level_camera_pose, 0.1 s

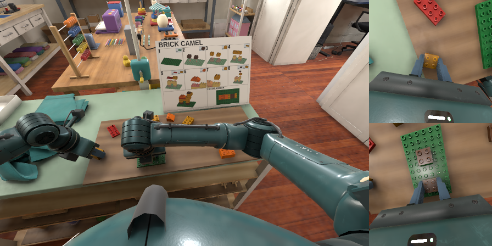R -117 453 289, -7 93 36, 99 0 17, 31. L -306 459 297, 12 94 31, 93 0 -36, 31. Base. Camera 1205, 0 72 69, 100 0 0
R471613322493593536599500517031 L423615324512594531593500464031 B500500500

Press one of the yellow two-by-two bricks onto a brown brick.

R471614322494593536599500517000 L423615324512594531593500464000
